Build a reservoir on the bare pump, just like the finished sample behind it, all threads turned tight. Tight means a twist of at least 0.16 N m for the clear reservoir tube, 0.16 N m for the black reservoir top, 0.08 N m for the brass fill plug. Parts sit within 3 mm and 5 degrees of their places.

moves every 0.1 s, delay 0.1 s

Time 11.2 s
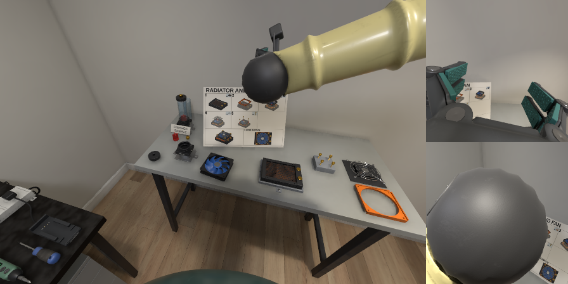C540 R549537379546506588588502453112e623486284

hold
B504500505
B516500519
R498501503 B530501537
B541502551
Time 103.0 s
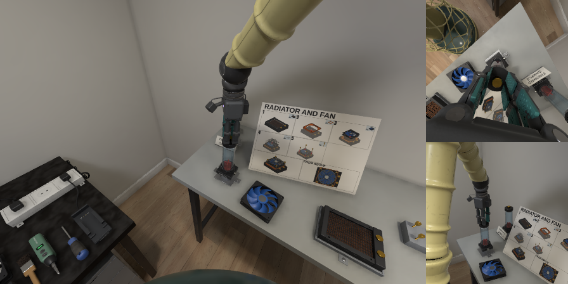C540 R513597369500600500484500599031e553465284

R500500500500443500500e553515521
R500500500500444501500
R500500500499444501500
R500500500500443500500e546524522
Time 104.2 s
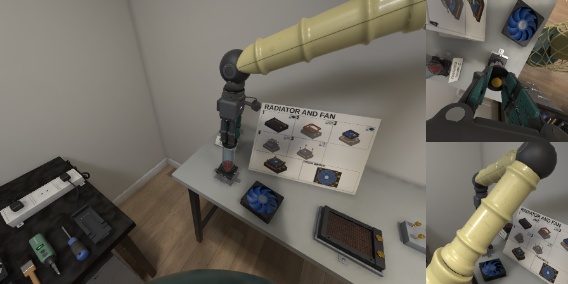C540 R513597369500600500463500407031e608495311

R499501500500445500500
R499500500500446500500e516527514
R499500499500446500500
R500500499500446500500e513525511
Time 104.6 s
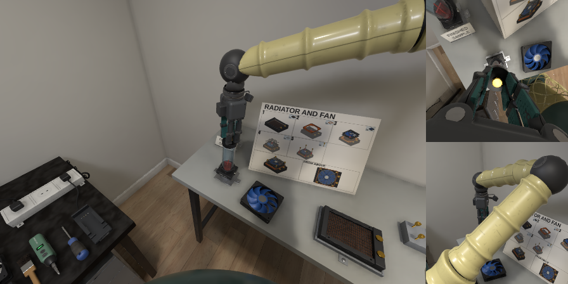C540 R512597369500600500545500411031e616507317

R500500500500445500500
R500500500499446501500e511524511
R499500500499447501500
R500501500500450500500e507520509
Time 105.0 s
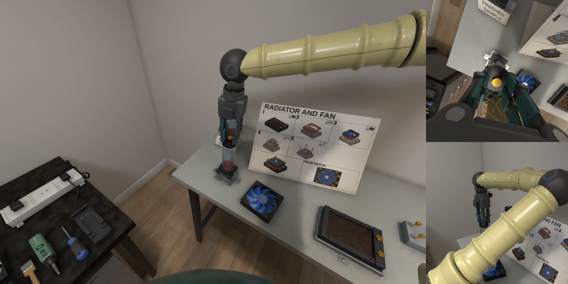C540 R513597369500600500596500473031e621517322

R500501500500460500500
R499500500500473500469
R499499500500486500500
hold
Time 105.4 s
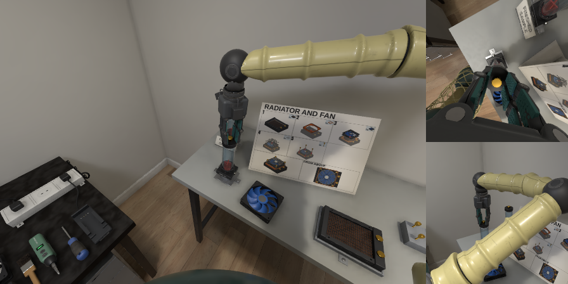C540 R512597369500600500595500532031e623524325

hold
R500500500500504500500
R500500500500518500500e499496498
R500501500500534500500
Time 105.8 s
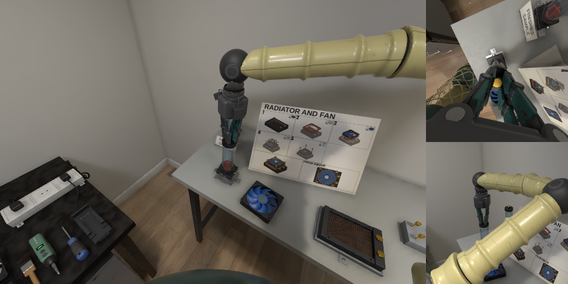C540 R512597369500600500594500535016e623524325

R500501500500545500500e494484493
R499501500500551499500
R499501500500553499500e491479491
R500501499500554499500
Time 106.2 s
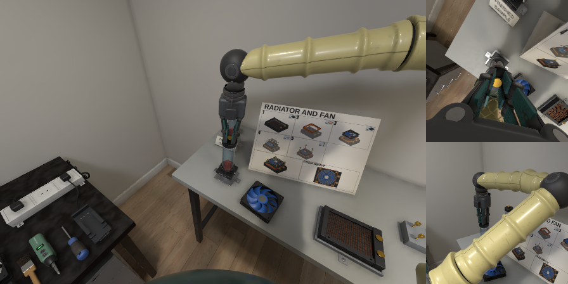C540 R512597369500600500596500472016e620517322

R500501500500554499500e489478490
R500501500500553499500
R500501500500554499500e485476489
R499501499500555499500
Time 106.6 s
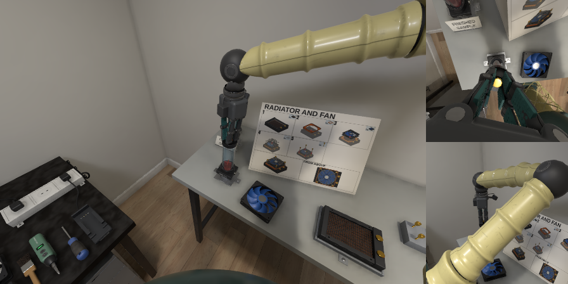C540 R513597369500600500546500411016e616507317

R499501500500556499500e481473487
R499501500500556499500
R500501500500556500500
R500501500500558500500e473471483
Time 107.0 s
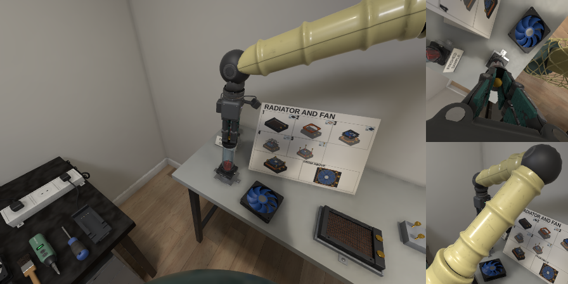C540 R512597369500600500464500407016e608496311

R499501499499558499500
R499501500499558499500e465472482
R499501500500559499500
R499501499500559499500e459473480
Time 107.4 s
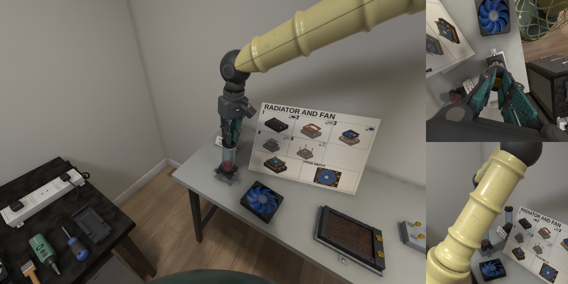C540 R512597369500600500409500458016e595483303

R499501499500559499500
R500501500499559499500
R499501499499558499500e450480481
R499501500500558499500
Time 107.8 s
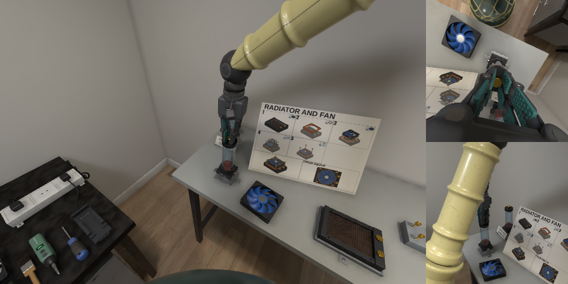C540 R513597369499600500416500555016e576471293

R500501499500559499500e445486481
R499502499500559499500
R499502500499558499500e442493482
R500502500499559499500e442497484
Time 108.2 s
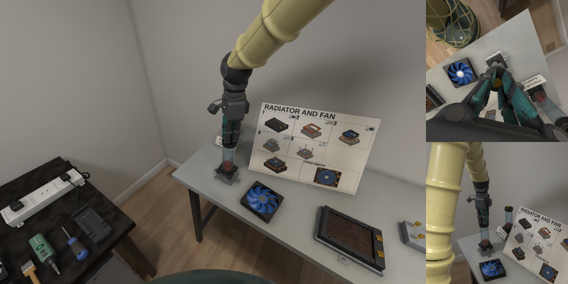C540 R513597369499600500490499600016e554465284

R500502500499559499500
R500502500499558499500e440504485
R500502500499555499500e446507487
R500502500500548499500e467506493
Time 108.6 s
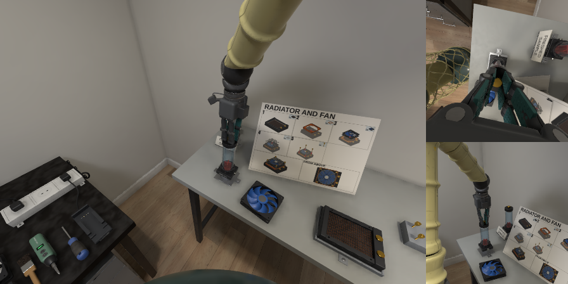C540 R513597369499600500571501570016e529465277

R500502500500536499500e487502498
R500502500499518499500
hold
hold
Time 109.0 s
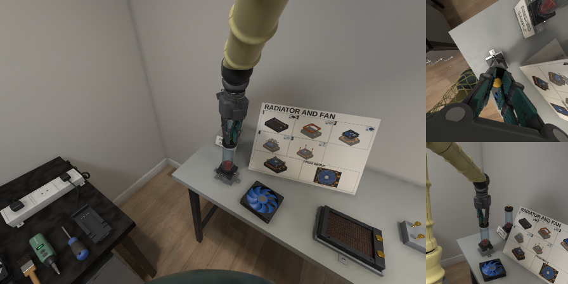C540 R513597369499600500597501524016e520466275

R500500500500500500500
hold
hold
hold
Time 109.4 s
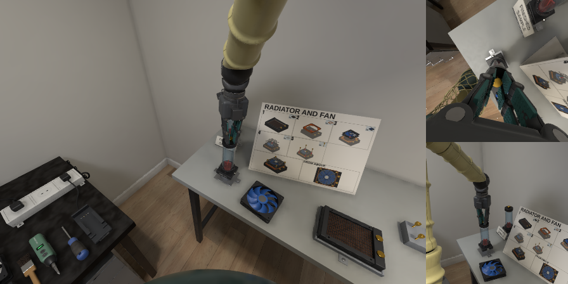C540 R513597369499600500598501522016e520466274

R500500500500500500500
hold
hold
hold
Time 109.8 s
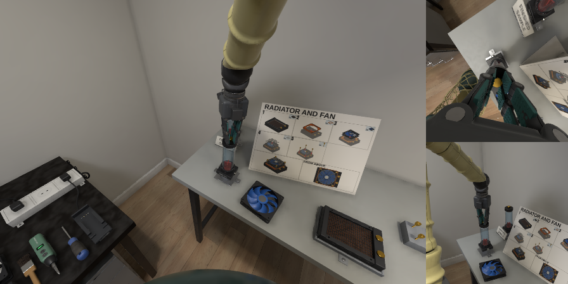C540 R513597369499600500598501521016e520466274

hold
R500500500500499500515
hold
hold
hold
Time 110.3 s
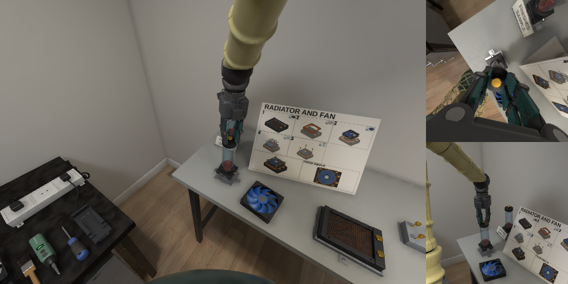C540 R513597369499600500598501522031e520466274

R499500499500491499500
R499501499500475499500
R500501500500461500500e538495510
R501500500500451501500
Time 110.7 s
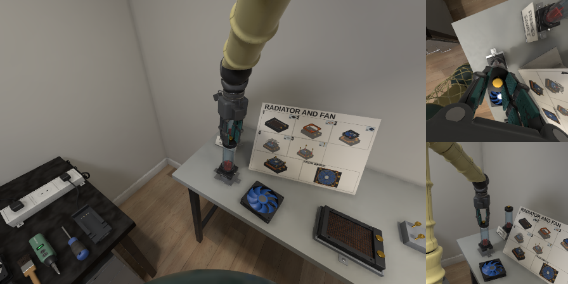C540 R513597369501600500589499546031e524466275

R500500500500445501500e555497516
R499500500500443500500e556501517
R499500500500444500500
R500500500500444500500e555508518
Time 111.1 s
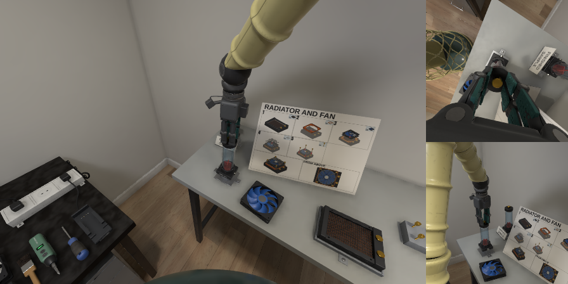C540 R513598369500600500526500596031e546464282

R500499500500444501500
R500499500500443501500
R500500500500443500500e550517521
R499500500500443500500
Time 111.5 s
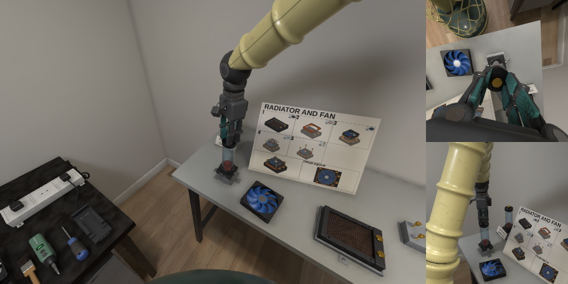C540 R513597369500600500453500588031e569469290

R500500500500444501500e547524522
R500500500499444501500
R500500500500443500500e540528521
R499501500500443500500
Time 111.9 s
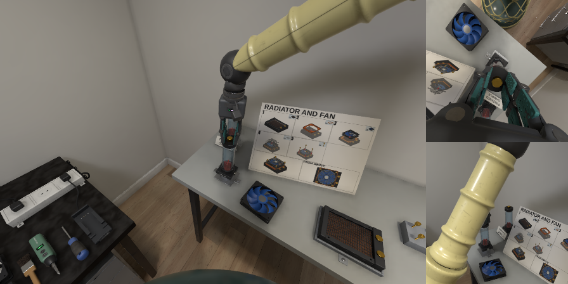C540 R513597369500600500401500511031e589479300

R499500499500444500500e534530520
R500500500500444501500
R500500500500443501500e528530518
R500500500500443500500
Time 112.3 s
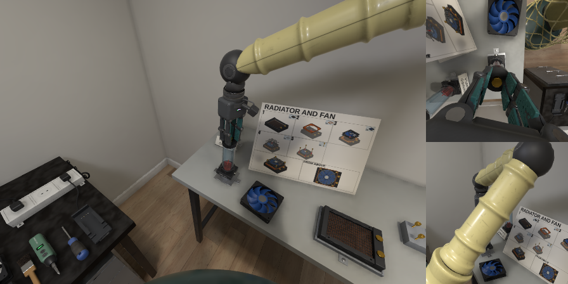C540 R513597369500600500427500432031e604491309

R499500499500444500500e521529516
R499500499500445500500
R500501500500445500500e517527514
R500501500500445500500
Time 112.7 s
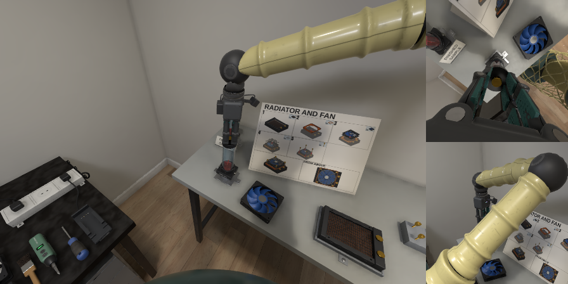C540 R513597369500600500503500400031e614504315

R500501500500446501500e513525511
R499500500500446501500e512525511
R499500500500446500500
R500500500500446500500e509523511
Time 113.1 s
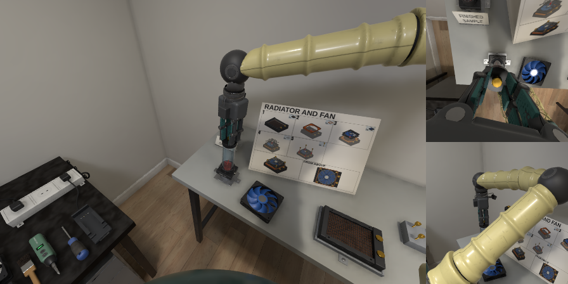C540 R513597369500600500576500435031e620515321

R499500499500446500500
R500500500500447500500e507522509
R500500500500448500500
R499500500500457500500
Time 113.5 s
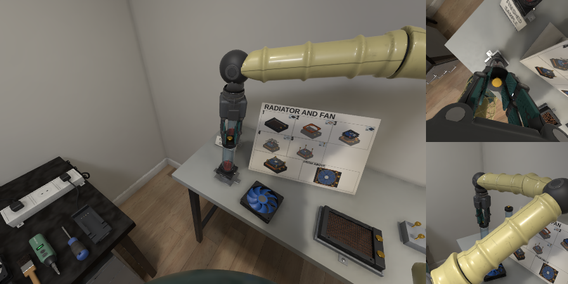C540 R512597369500600500600500500031e623524325

R499500499499469500469e503511505
R499500499499482500500
hold
R500500500
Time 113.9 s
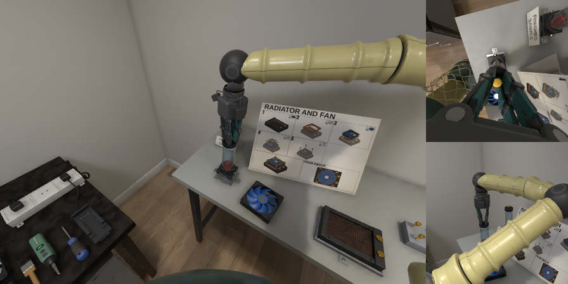C540 R512597369500600500587500549016e624529327

hold
R500500500500513500500
R500500500500529500500e498491496
R499501500500542500500
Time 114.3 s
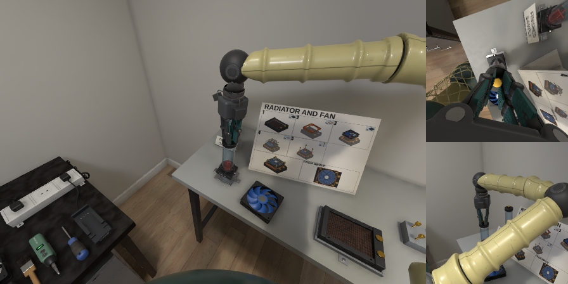C540 R512597369500600500593500536016e624528327

R500501500500549499500e495482493
R500501500500552499500
R500501500500554499500e493480491
R500501500500554499500
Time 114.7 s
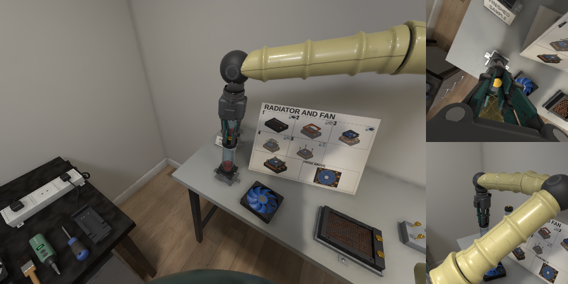C540 R513598369500600500593500463016e622521324

R500501500500554499500e490479491
R499501500500553499500
R500501500500553499500e487477490
R500501500500554499500
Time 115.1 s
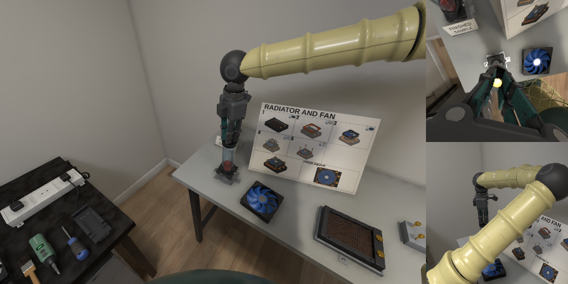C540 R512598369500600500537500407016e618511319

R500501500500555499500e484475488
R500501500500556499500
R500501500499556499500e479473487
R499501500499556499500
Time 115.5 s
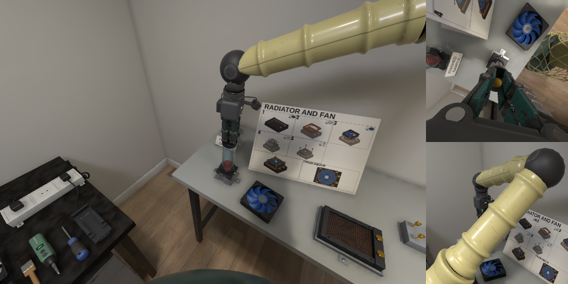C540 R513597369500600500455500410016e611500314

R499501500500557499500e474472485
R499501499500556499500
R500501500500556500500e469472482
R500501500500556499500
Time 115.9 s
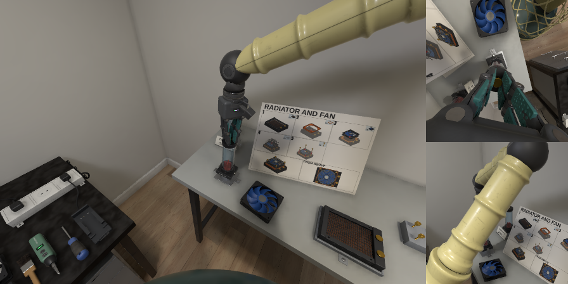C540 R512598369500600500403500475016e601488307

R499501499500556499500e462473481
R499501499500556499500
R500501500499556499500e456476481
R499501500499556499500
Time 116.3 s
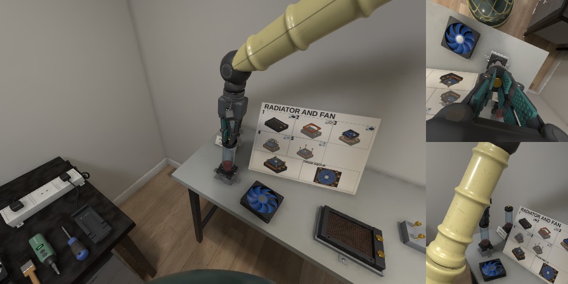C540 R513597369499600500417499556016e585476298

R499501500500556499500e451480481
R499501499500556499500
R500501500500557499500e447487481
R500501500500556499500
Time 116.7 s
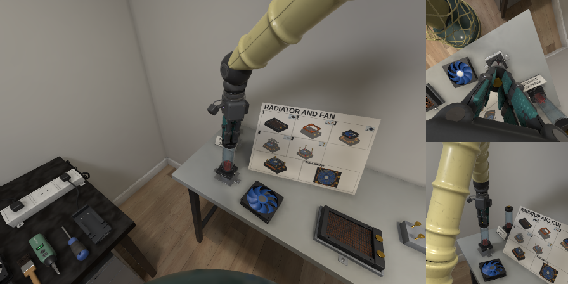C540 R513598369499600500489500599016e565467289

R500501500499556499500e445493483
R499501500499553499500
R499501500500545499500e454499488
R500501500500536499500
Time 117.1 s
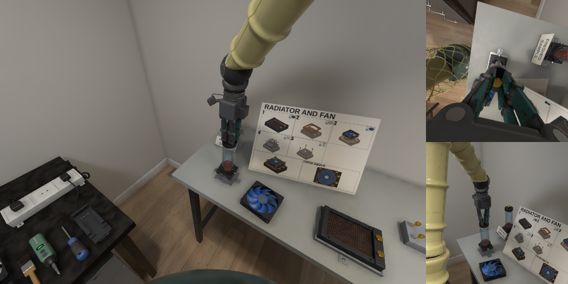C540 R513598369499600500564500576016e542464281

R500501500500527499500
R500501500500520499500
R500501500500514500500
R500501500500508500500
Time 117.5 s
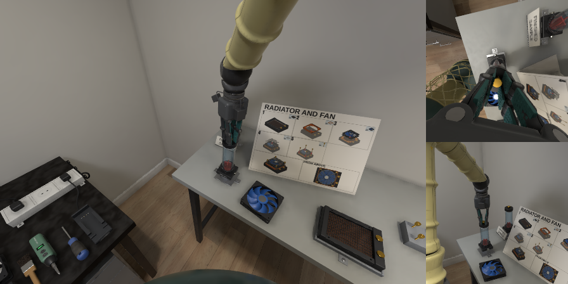C540 R513598369500600500588500547016e529465277

hold
hold
R500501500500501500526
hold
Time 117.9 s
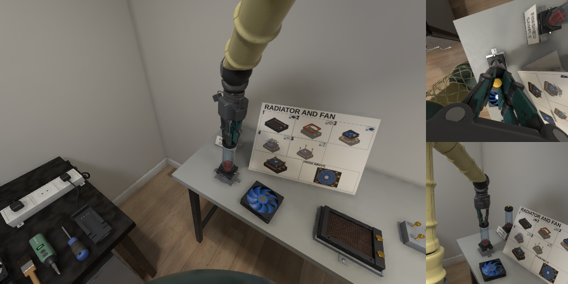C540 R513598369500600500590500543016e527465277

hold
hold
R500499500
R499489500e504498495
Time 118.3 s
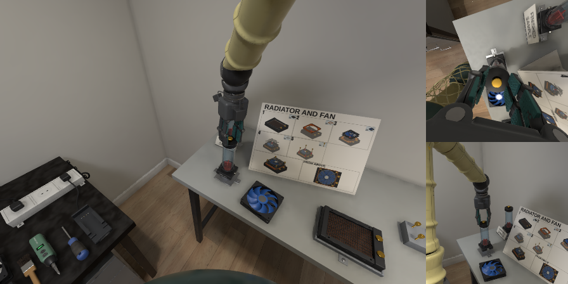C540 R513598369500600500591500542042e527465276

R499478499500500500509e505495487
R501476496501500500500e505493482
R502480493502500501500
R502484492503500501500
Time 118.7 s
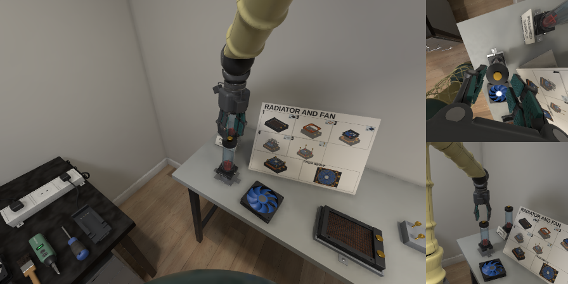C540 R513590368500600501591500542051e529463272

R503484492503500501500e516491482
R503485491503500501517e545490490
R503489492503500501500e552492495
Re529497499
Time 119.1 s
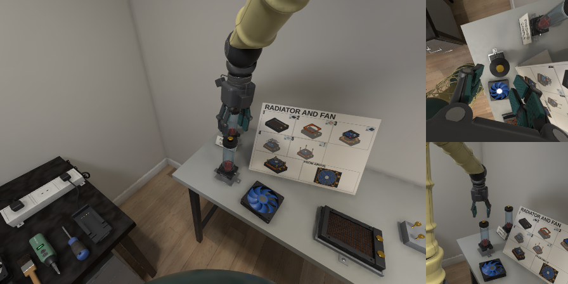C540 R514583364498600507591499542068e539459265

hold
hold
hold
hold
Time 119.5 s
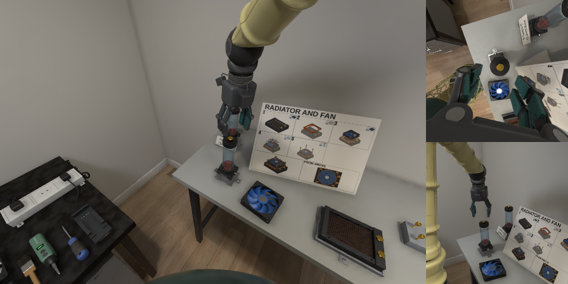C540 R515583364498600507591499542068e546458265

hold
hold
hold
R499500500
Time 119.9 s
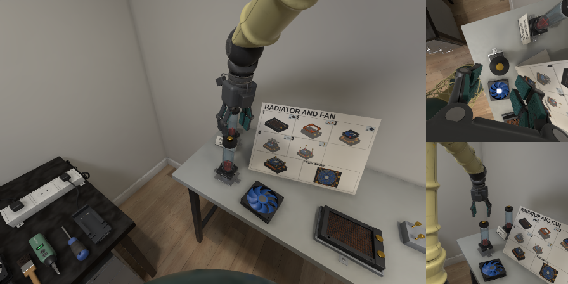C540 R515583364498600507591499542068e546458265

hold
hold
hold
hold
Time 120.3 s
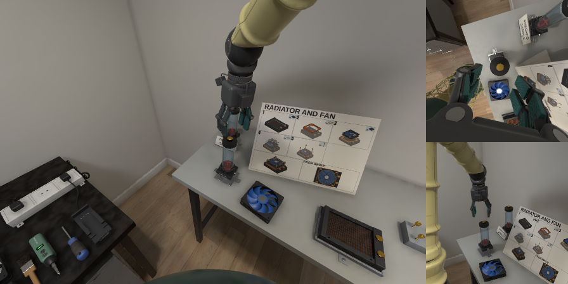C540 R514583364498600507591499542068e546459265

R499495496503490500522e525498498
R497491491505480500500e549498496
R497487486507472499500e562501495
R495485485508467498500e565504495
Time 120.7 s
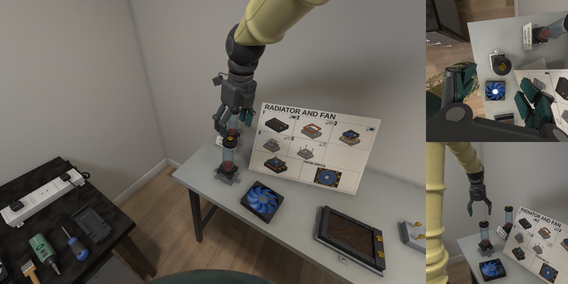C540 R513580361496599511580496559090e556458264

R493485485509467498500e560506495
R494486486508469497500e551508495
R496489489506476497500e537507497
R497493493504484498500e524505498
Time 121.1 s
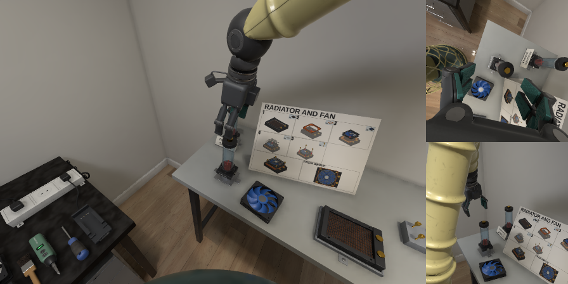C540 R511574355493597522543484589090e581460262

R497496497502492499500e512503500
R498499499e505501500
Re501500500
hold
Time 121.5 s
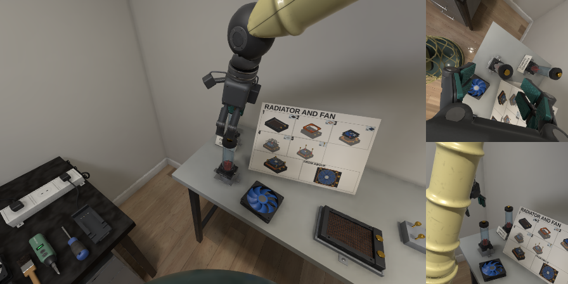C540 R510572353492597524533480592090e588462261

hold
hold
R500500500
R501500500
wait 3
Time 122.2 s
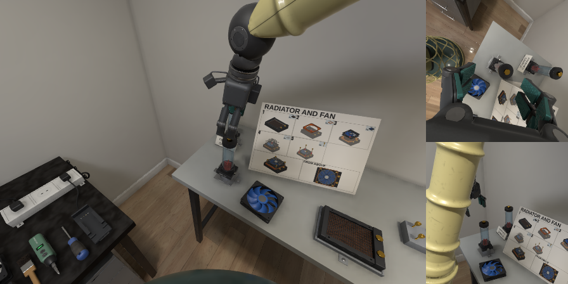C540 R511572353492597523534481592090e588462262

hold
hold
hold
hold
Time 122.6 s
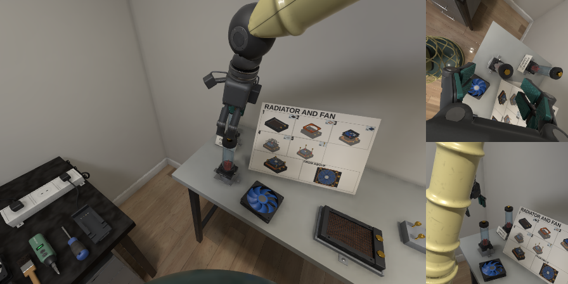C540 R511572353492597523534481592090e588462261

hold
hold
hold
hold
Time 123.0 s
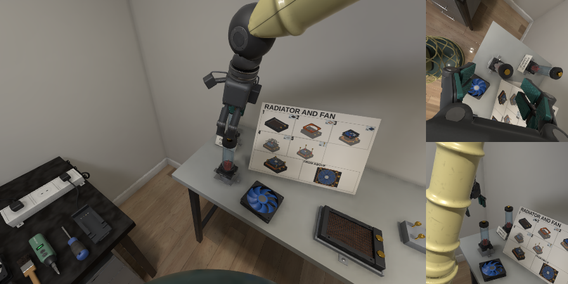C540 R511572353492597523534481592090e588462261

done
